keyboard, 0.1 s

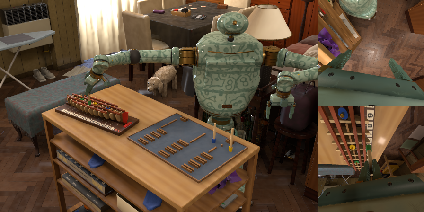R -396 827 1735, -45 88 15, -33 0 -94, 10. L 632 921 1626, 0 100 0, 100 0 0, 110. Base. Camera 1016, 0 47 88, 100 1 0

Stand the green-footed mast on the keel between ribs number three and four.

R> a12 r2 w21 e3 x10
